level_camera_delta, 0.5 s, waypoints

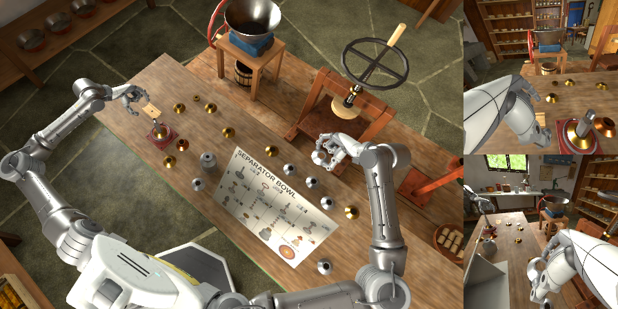R 302 874 389, -48 87 -12, -20 3 98, 31, tips 14 18 125, 16 82 124, 7 49 68, -11 46 60. L -385 1022 690, 45 87 -22, -43 0 -90, 42, tips 12 -11 131, 16 -91 132, 7 -47 80, -11 -43 71. Base. Camera 1155, 0 91 41, 100 0 0

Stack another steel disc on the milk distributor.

R336448598501528500485t502528491i504474490m500500500r500500500 L500501500500500500501t500500500i500500500m500500500r500500499 B500500500
